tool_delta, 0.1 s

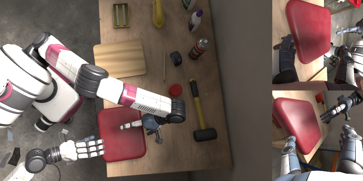R -170 868 -88, 88 41 25, 46 -87 -17, 126, tips 0 -75 145, 23 74 147, 0 74 147, -23 74 147. L 6 886 -28, -61 74 -29, -78 -62 5, 126, tips 0 76 145, 23 -74 147, 0 -74 147, -23 -74 147. Camera 1009, 0 99 16, 100 0 0

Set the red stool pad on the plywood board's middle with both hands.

R498494503500500500500t500500500i500500500m500500500r500500500 L498496506500500500500
